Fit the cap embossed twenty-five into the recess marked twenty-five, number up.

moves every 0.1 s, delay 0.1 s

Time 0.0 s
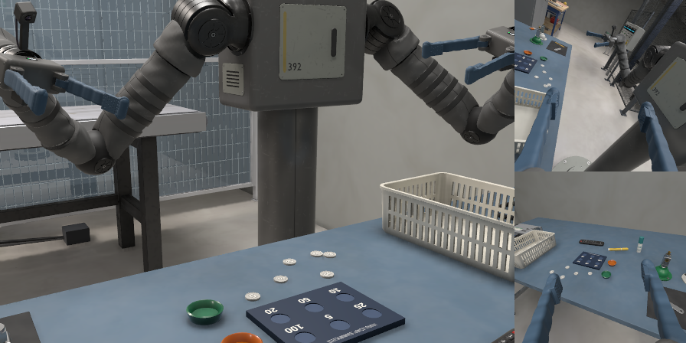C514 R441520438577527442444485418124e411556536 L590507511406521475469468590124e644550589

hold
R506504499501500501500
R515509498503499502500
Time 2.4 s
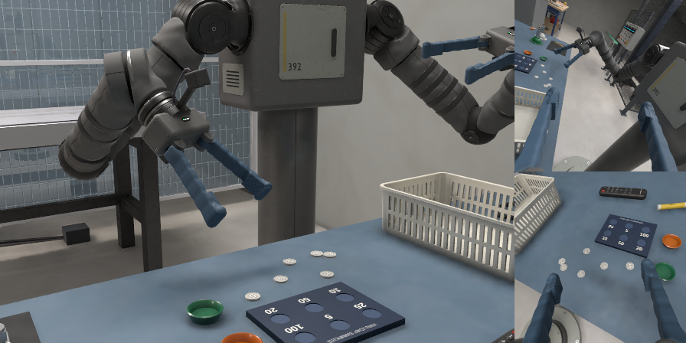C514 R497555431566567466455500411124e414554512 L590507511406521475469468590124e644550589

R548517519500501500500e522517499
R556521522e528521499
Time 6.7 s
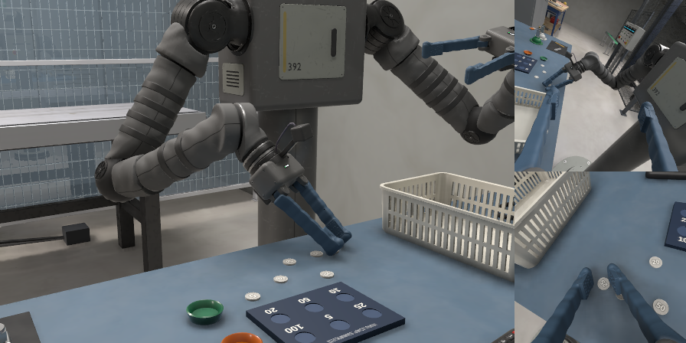C514 R534576448566567465454500411023e429566516 L590507511406521475469468590124e644550589

R502500501
R503500501500499500500
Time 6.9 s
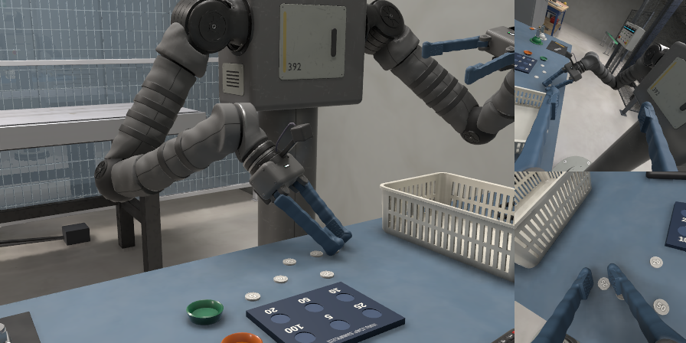C514 R534576448566567465454500411024e429566516 L590507511406521475469468590124e644550589

R504500503500498500500
R504500504500498500500
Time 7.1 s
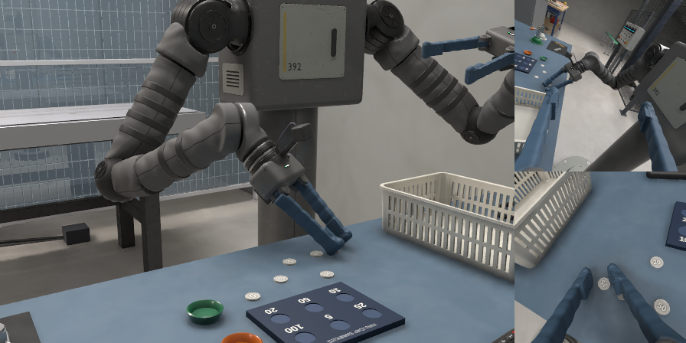C514 R534576449566567466454500411024e429566516 L590507511406521475469468590124e644550589

R505500506500497500500
R505500508500497500500
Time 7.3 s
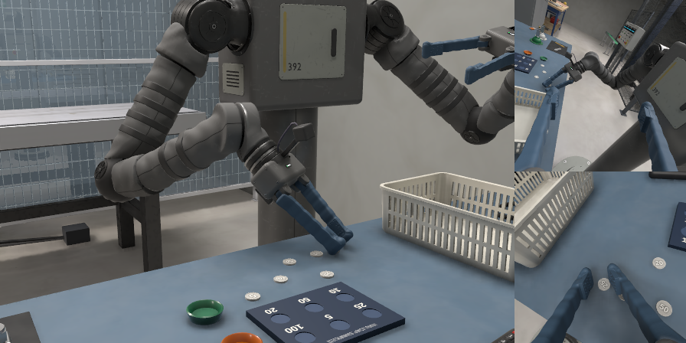C514 R535577449566567467455500411024e429566516 L590507511406521475469468590124e644550589

R505500509
R504500508500498500500
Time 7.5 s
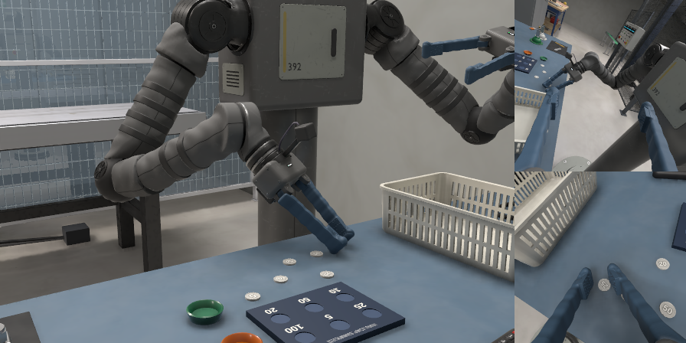C514 R536576451567567468457500410024e429566516 L590508511406521475469468590124e644550589

hold
R501500503
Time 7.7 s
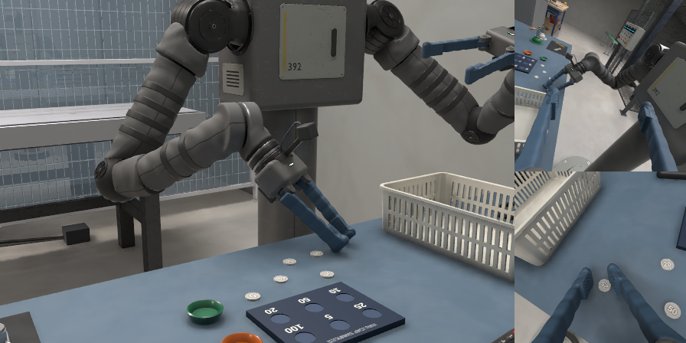C514 R536576452567567468458500409024e429566516 L590507511406521475469468590124e644550589

hold
hold
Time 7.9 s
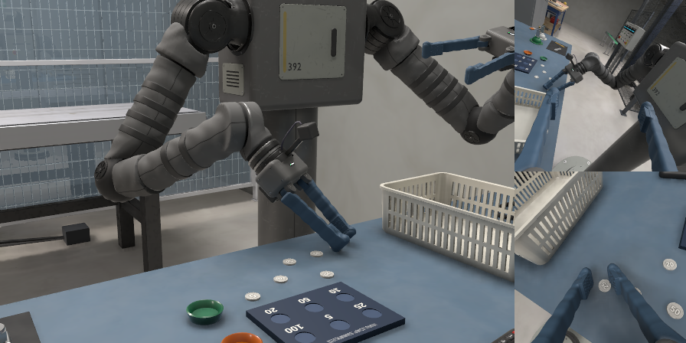C514 R536577453567567469458500409024e429566516 L590507511406521475469468590124e644550589

hold
hold
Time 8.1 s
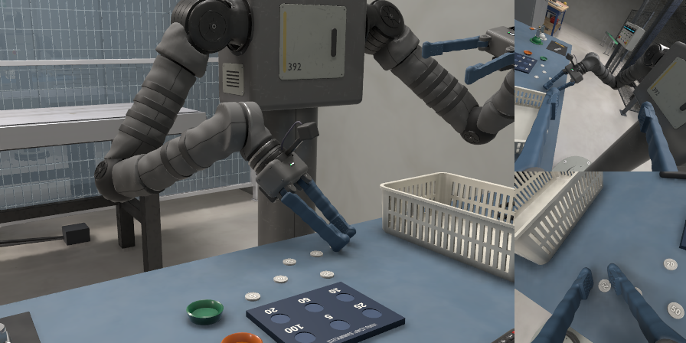C514 R536577453567567469458500409024e429566516 L590508511406521475469468590124e644550589

hold
R500500500500500500488
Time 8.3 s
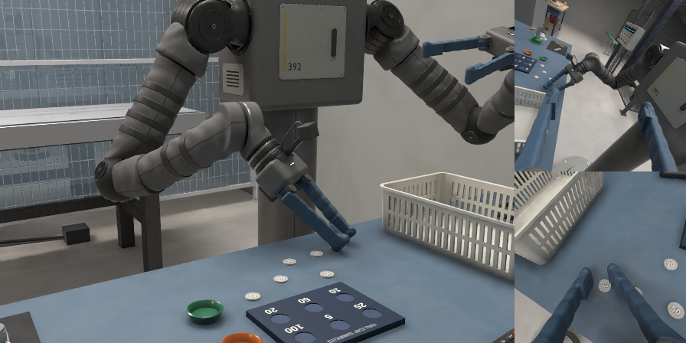C514 R536576453567567469458500409024e429566516 L590508511406521475469468590124e644550589

R502500498
R503500497
R503501497
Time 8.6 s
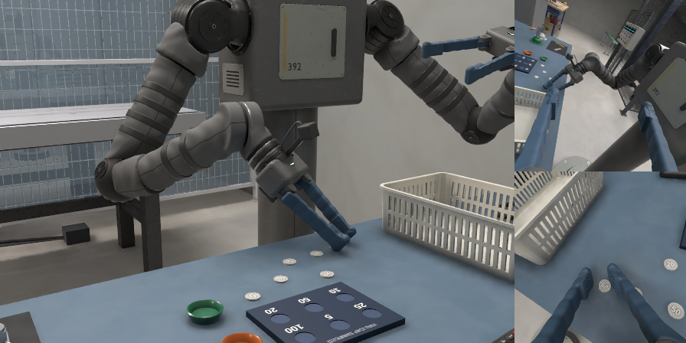C514 R537576452567567469458500409023e430566515 L590507511406521475469468590124e644550589

hold
R499502500
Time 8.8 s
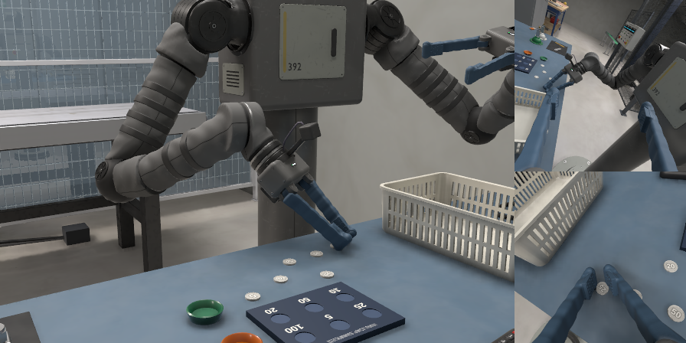C514 R537577452567567469458500409012e430566515 L590508511406521475469468590124e644550589

R496502502500499500500
R493502503
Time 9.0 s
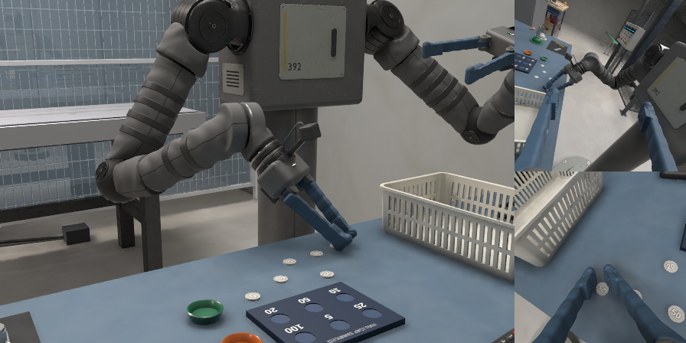C514 R537577452567567469458500409012e430566515 L590508511406521475469468590124e644550589

R490502505500498501500
R487502507501498501500
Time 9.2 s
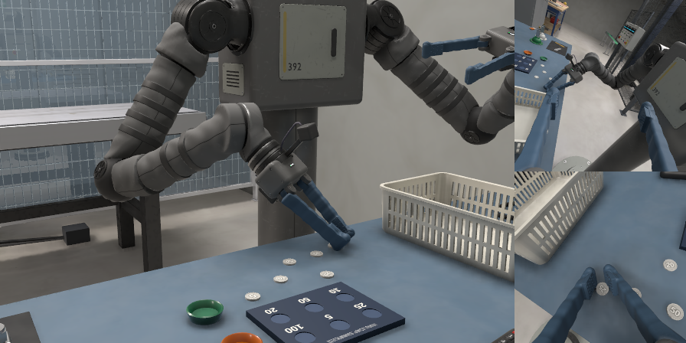C514 R536577452568567469459500409012e428566516 L590507511406521475469468590124e644550589

R483502509501497502500
R480502510501497501500
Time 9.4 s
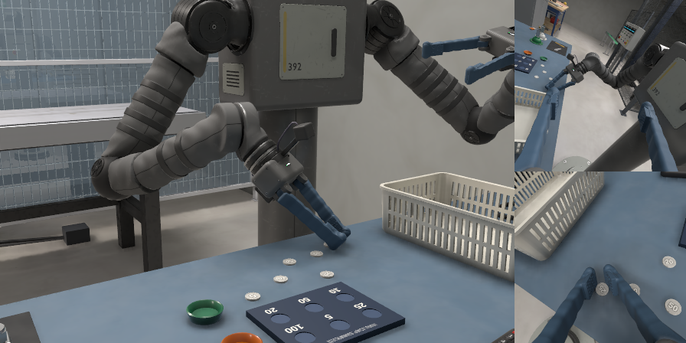C514 R534577454568568471460500408012e426564517 L590508511406521475469468590124e644550589

R478502510500496501500
R478502510
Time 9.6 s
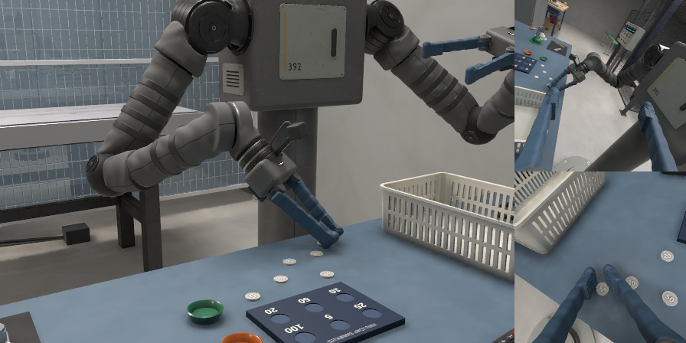C514 R531577455568568472462500408012e423563519 L590508511406521475469468590124e644550589

R480502509500496500500
R482502509
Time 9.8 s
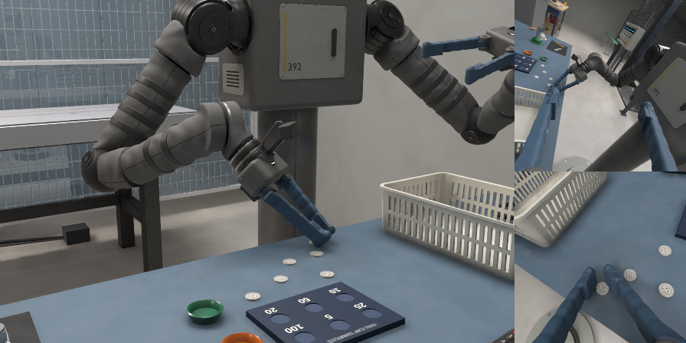C514 R527577457569567473463500407012e420561521 L590507511406521475469468590124e644550589

R484502508501497501500
R486502507
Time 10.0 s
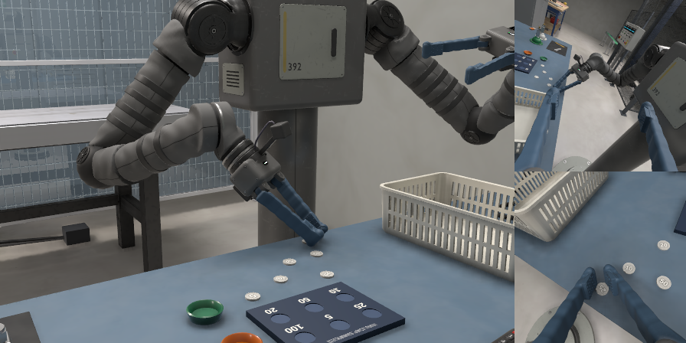C514 R525577458569567474465500406012e417560523 L590508511406521475469468590124e644550589

R488502506501498501500
R491502504
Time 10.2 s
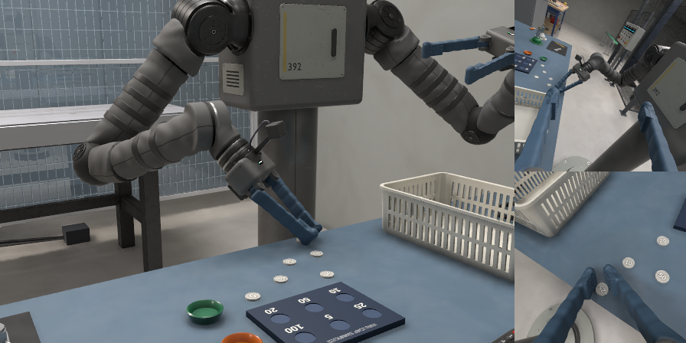C514 R523577459569567475466500406012e415559524 L590508511406521475469468590124e644550589

R491502504500499501500
R493502503500499501500
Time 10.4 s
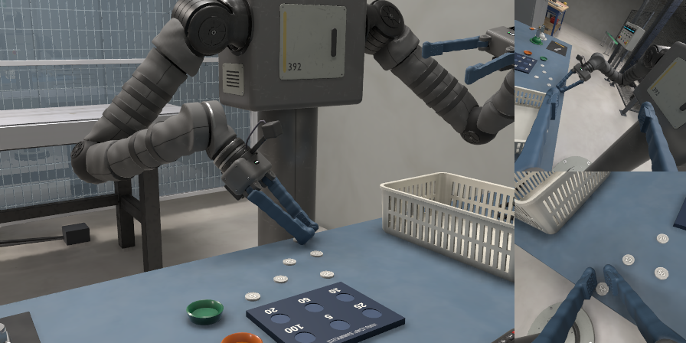C514 R522577460569568475467500406012e414558525 L590508511406521475469468590124e644550589

R494502503e497499506
R494502503
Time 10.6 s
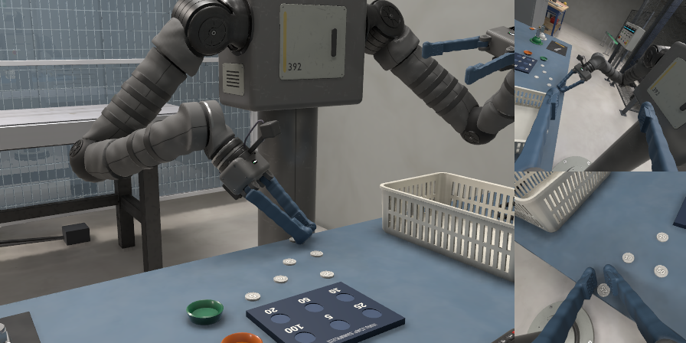C514 R521577460569568476467500406012e414558525 L590508511406521475469468590124e644550589

R494502502500499500500
hold
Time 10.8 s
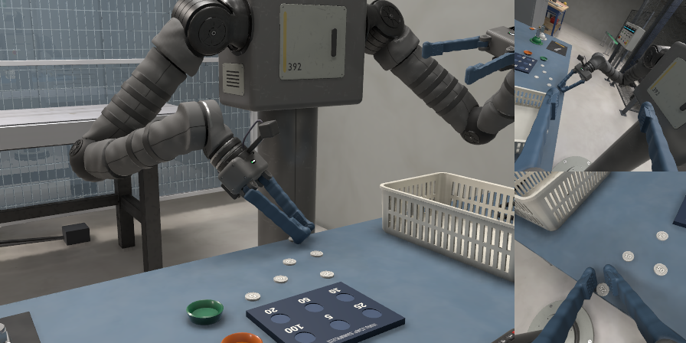C514 R521577460569568476467500406012e413558526 L590508511406521475469468590124e644550589

R497502501
hold
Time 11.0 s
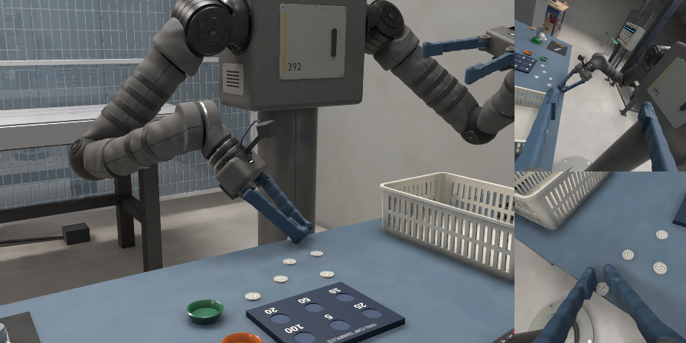C514 R520577460570568476468500405012e413557527 L590508511406521475469468590124e644550589

hold
R497502501
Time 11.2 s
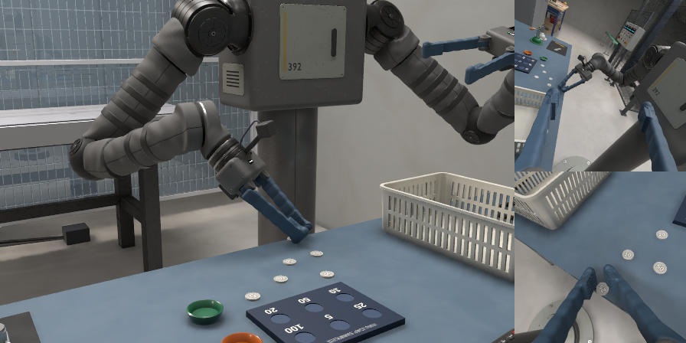C514 R520577460570568476468500405012e413557527 L590508511406521475469468590124e644550589

R496502502
R495502502
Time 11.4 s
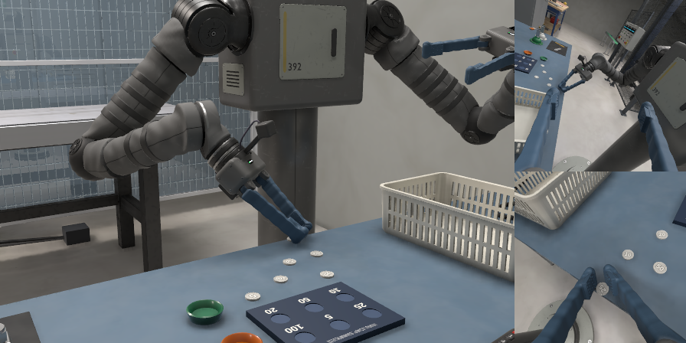C514 R520577460570568476468500405012e413557527 L590508511406521475469468590124e644550589

R496502502
R496502502
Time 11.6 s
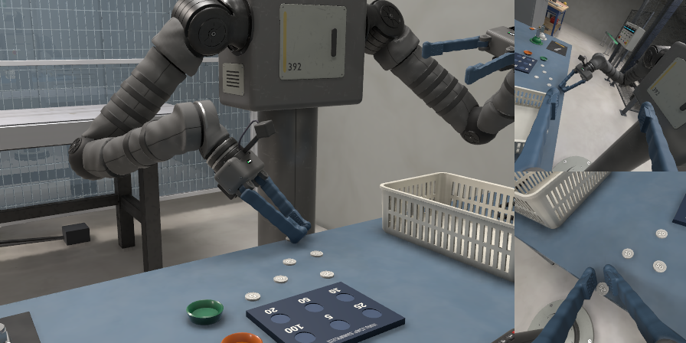C514 R519577461570568476468500405012e412557528 L590507511406521475469468590124e644550589

hold
R498502501
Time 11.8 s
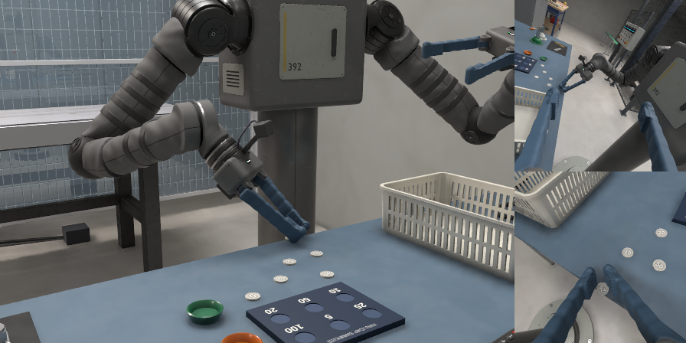C514 R519577461570568476468500405012e412557528 L590508511406521475469468590124e644550589

R500501499
R501499499
